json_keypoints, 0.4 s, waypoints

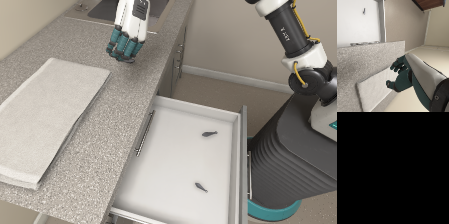R 475 -619 477, 31 -56 -77, 55 76 -34, 36, tips 15 22 124, 21 72 126, 4 72 125, -12 73 122, -27 75 109. Camera 710 -259 763, -46 -36 -81, -66 75 4
{"arm": {"points": [437.8, -551.9, 569.0, 459.2, -640.4, 486.1, 489.8, -598.1, 467.4], "thumb": [15.1, 21.7, 124.5], "index": [21.0, 72.1, 125.6], "middle": [4.1, 72.3, 125.1], "ring": [-12.4, 72.6, 121.8], "little": [-27.3, 75.1, 109.2]}}

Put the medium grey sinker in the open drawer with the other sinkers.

{"arm": {"points": [439.6, -559.5, 563.6, 462.5, -648.2, 481.3, 492.4, -605.2, 462.1], "thumb": [15.3, 21.4, 124.5], "index": [21.0, 72.3, 125.7], "middle": [4.1, 72.0, 124.9], "ring": [-12.5, 72.9, 121.7], "little": [-27.0, 75.0, 109.0]}}
